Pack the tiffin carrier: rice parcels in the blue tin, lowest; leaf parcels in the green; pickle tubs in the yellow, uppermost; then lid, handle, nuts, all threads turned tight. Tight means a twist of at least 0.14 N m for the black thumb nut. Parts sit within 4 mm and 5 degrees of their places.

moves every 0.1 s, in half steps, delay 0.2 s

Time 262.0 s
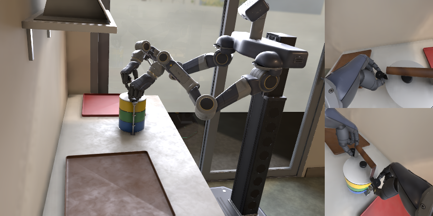C522 R471626632515597479418500442011t515528624i515566625m506543570r491540562l479539556e534617702 L479626591485597521581500558009t515470624i515434625m507456571r490460562l479461556e561616551

R507500498502604501500t503510498i501490498m500500497l500501498 L496500499503604500500
R506498499502602501500t503509498i501491498r500500498l500500498 L496498502502600501500t500490497i501510497m500500498r500500498l500500498
R504498498502572501500t501504499i500496499m500501500r501500500l501500500 L498498503502572501500t500495499i501504499m500500499r500500499l500500499e483460502
Rt500501500i500500499m500500502r500500501l500500501 L500498503502530501500t500499500i500499500m500500501r500500501l500500501
R500498500501476498500t500499500i500501500 L504498501499476502500t499500500i500497501e506520505
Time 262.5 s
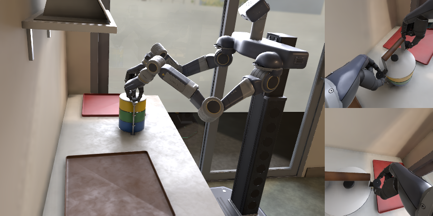C522 R472626632491596475406500535011t514529624i515565625m506543565r490540559l479540553e533619694 L479626591510597524594499465010t516471624i515435625m507456567r490460559l479461553e562613544

R498498503501430498500t500499500i500502500r500500501l500500501 L507498501499428502500t499501499i500496500
R499500504500404500500e522508560 L507500501500402500500t500502499i500496500
R498500503500396500500 L508500503500396500500i500498500
R496498502500394500500 L506498502500394500500m500500501
R497498498498392499500t500499500m500500501r500500501 L506498502499392502500t500502500m500500504r500500502l500500502
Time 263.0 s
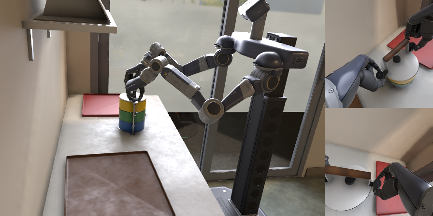C522 R472626632499597475400500505014t513526624i515568625m506543567r491540560l479540554e535619700 L479626591502597526600499495015t515474624i515431625m507456567r490460560l479461554e564616544

R498498496497400500500t501498500i500501500m500500502r500500502l500500502 L506498502497398500500m500500505l500500503e466478560
R500496497496438502500m500500502 L504498501497436500500m500501504r500500502l500500503
R501496498497478500500m500500502r500500502 L504496498499476502500m499500502r500500502l500500503
Rm500500502r499500502l500500502 Lm499500502r500500502
Rm500500502 Lr500500502l501500502
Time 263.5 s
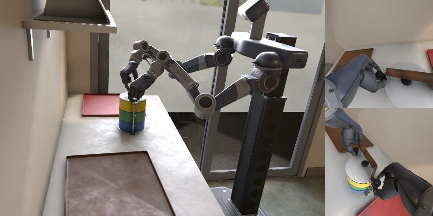C522 R471626632519597482432500427016t514525624i515569625m506543569r491540562l479540556e533614701 L479626591482597518569500573017t516476624i515430625m507457572r490460562l478461557e558614555

Rm500500502r500500502l500500502 Lm500500501r500500502
Ri500501500m500500502r500500502l500500502 Lr500500502
Rt501499500m500500502
Rm500500502r500501501
Ri500501500 Li500501500
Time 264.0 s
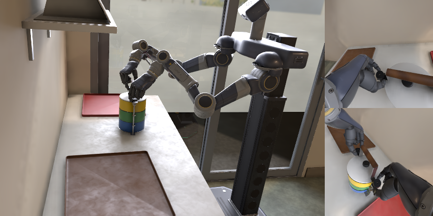C522 R471626632519596482433500426016t514525624i515569625m506543572r490540565l478539558e532614701 L479626591481597517567500574017t515476624i515430625m506457574r490460565l479461559e558614555

R504498498502502501500t500504500i500496500l501500500 L502500497500502500500t500496500i500505499m500500499l500500499
R504500498t500502500i500498500 L501500496t500498501i500504500m500500501l500500501
R504500498500502500500t500503500i500491500 L501500496500502500500t500497500i500502500l500500501
Rt500503500i500496500 Lt500496500i500499500
Rt500503501i500498500 Lt500498500
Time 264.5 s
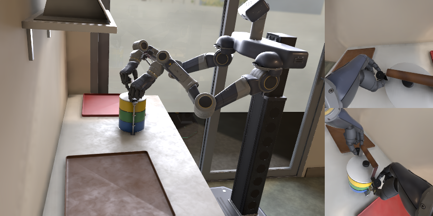C522 R471626632519597483432500426014t515526624i515568625m507543574r490540566l479540559e532614701 L479626591481597517568500574014t516474624i515432625m506457573r490460566l479461559e558614555

Rt500501500i500497499 Lt500496499i500505499m500500499l500500499
Rt501504499i501492498m500500499r500500499l500500499 Lt499496499i500506499m500500497r500500498l500500497
Rt501508498i502488497m500500497r500500497l500500497 Lr500500497
Rt501509498i502488497 Lt500495499m500500497r500500497l501500497
R504498501500508500500t501510498i501488497m500500497r500500497l501500498 L503498500500508500500m500500497r500500497l501499497
R506498502500544500500t501510497m500500497r500500497l501501498 L501498498500544500500m500500497e516506467
R508498503502584501500m500500497l500500498e521534506 L501498496500584500500t500494499i501505499m500500497r500499498l500499498
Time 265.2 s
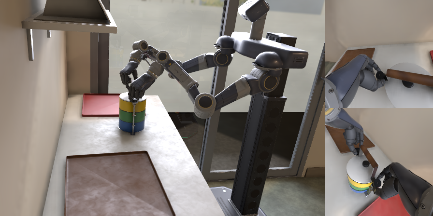C522 R471626632519597482432500427011t515528624i516565625m507543571r490540563l479540557e533614701 L479626591481597517568500573012t515473624i515434625m506457571r490460563l479461557e558614555

R509498502502602501500m500500497r500500497l500500498e513530493 L499498494500602500500t500493498i501506499m500500497
R508498499500606500500e499514479 L498498496502606501500t499492498i501507499m500500497r499499498l500499498
R508498499500604500500m500500497r500501497l500501498 L498498496502606501500t498491498i501508498m500500497r499499498
R507498498500602500500 L497498498502604501500t498490498i501509498m500499498r500499498l500499498
R507498498500586500500t500505499i501492498m500500499r500500499l500500499 L497498498503586502500t499494499i501506499m500500499r500500499l500500499e478460506
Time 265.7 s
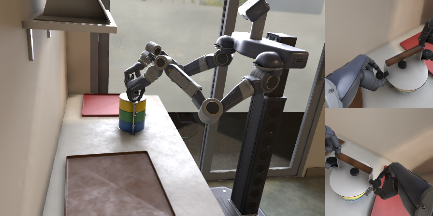C522 R472626632502597474400500491010t515529624i515565626m507543567r491540559l479540554e536620701 L479626591499597525600499509011t517472624i516435625m506457566r490459560l479459554e564616544

R506498499503548500500t500501500i500499500m500500501r500499501l500499501 L498496499503546502500t500499500i500501500m500500501r500500501l500500501
R503498500503500500500t500499500i500502500m500500502 L501498498502500501500t500501500i500498500e498504506
R499498502501446498500t501498500i500503500r500500501e512504540 L506498499500448500500t499501500i500497500r500500501e512546517
R498500503500410497500 L507498498498410499500m500500501
R499498502500396500500t500499500 L507498501498396499500
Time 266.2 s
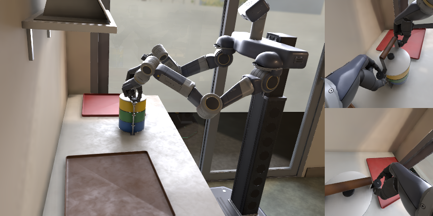C522 R472626632488597477411499545013t514527624i515566626m507543566r491540558l478540553e532619691 L478626591512597523589500455013t518474625i516435625m506456565r490459559l478459553e561611544

R497498500499394502500i500502500m500500501r500500501l500500501 L506500502499394502500
R497498498497394500500i500501500m500500502r500500502l500500502 L506500502499394502500
R495498496498394499500i500498500m500500505r500500504l500499504 L506500502500394500500t498498500i499501500m500500505r500501504l500502503
R498496496497420500500t500504501i500494500m499500507r499500506l501499505e479466491 L505498504497422500500t498494500i499505500m500500508r500501507l501502506
R502494497496464502500i500494500 L503496502497464500500i500505500
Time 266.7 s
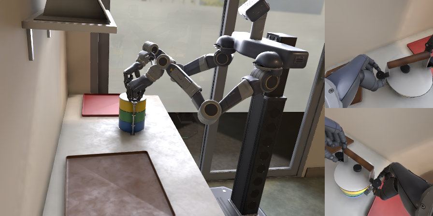C522 R472626632512597478410501456016t515526624i515569626m507543568r491540560l478540554e535619702 L479626590489597524589499545015t517474625i516432625m506456566r490459559l478459554e563619551

Rt500501500 Lt499499500
Rt500504498i501494498m500501500 Lt501495498i501505498
Rt501508497i502489496m500500497r500501498l500501498 Lt502490497i501509497m500500497r500500498l500500498
Rt501511497i502487496r500500497l501500497 Lt502486496i502512496r500500497
R504498501500528500500m500500497r500500497l501500497 L503498500500528500500i501511497m500500497r500500497l501500497
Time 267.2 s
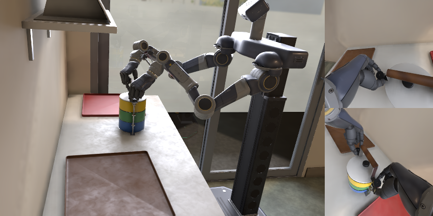C522 R471626632519597482432500427013t515526625i515566626m506543574r490540566l479539559e533615701 L479626590481597518568500574012t515472625i515434626m506457574r490460566l479461560e559617558

R506498502502570501500i502489497m500500497r500500497l501500497 L501498498500572500500m500500497r500500497
R509496502502596501500m500500497r500500497 L501498496500598500500m500500497r500500497l501500498
R507498501500604500500m500500497r500500497l500500498 L500498497502604501500t501488497m500500497r500500497l500500498
R507498501500606500500m500500497r500501497l500500498 L498498499503606500500
R508496499500606500500e476488449 L497498500503606500500m500500497r500500497l500500498
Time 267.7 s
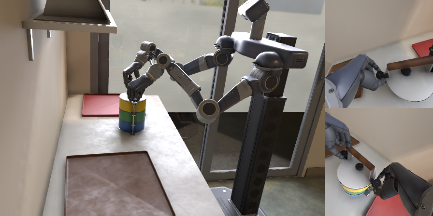C522 R472626632509597477407500463011t514528624i516565625m506543569r490540561l479539555e536619703 L479626590491597523593500536010t516471624i515435625m507456569r490460562l479461556e563619550

R507496498500600500500t502507499i500491498m500500498r500500498l500500499 L497498500502598501500t500491498i501509498m500500498
R504496498502562501500t501502499i500497499m500500501r500499500 L499496502502562501500t500497499i500503499m500500501r500499500l501500500
R503496500502516501500t500499500i500501500r500499501l500500501 L502496501502516501500t499500500i500499500r500500502l500500501
R502498501501460498500t501498500i501502500e508502532 L504498501500460500500t499501500i500497500e512530507
R499500502501414498500t500499500r500500501 L507498501500416500500t499502500i500496500l500500501
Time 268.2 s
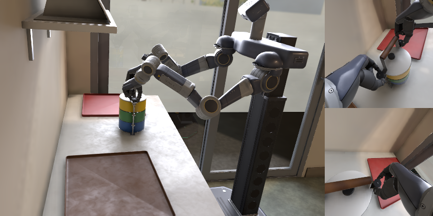C522 R472626632488597477412500547012t514527624i515565625m506543566r490540558l479539553e532618691 L478626590513597522588499453011t517472625i515435625m507456566r491460559l479461553e561613548

R499500502500396500500 L509498502500396500500
R497498500498394499500 L507500501500392500500i500499500
R496498499498392499500 L506502502500392500500m500500502r500500502l500500502
R495498496499392502500 L506500502498394499500m500501503
R498498496497414500500t501504501i499500500m500500507r500500507l501500506e480468490 L506498502497414500500t499493499i500504500m499500506r499499505l500500504
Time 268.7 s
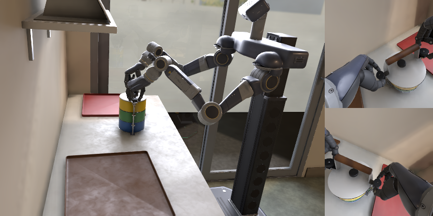C522 R472626632506597476402501478015t514526624i516568626m506544568r490540560l478539554e535619702 L479626590495597525598500522016t516475625i515431625m507456568r491460561l479461555e564621550

R502496497497456500500 L504498501497454500500
Rt501505500l500500504 Lt500497500i500505500
Rt501503499i500496499m500500501r500501501 Lt501497499i500503499
Rt501507498i500492498m500500498r500501498l500500498 Lt501493498i501507498m500500499r500500498l500500499
Ri501492498m500500497r500500497 Lt501488497i501511497m500500497r500500497l501500497
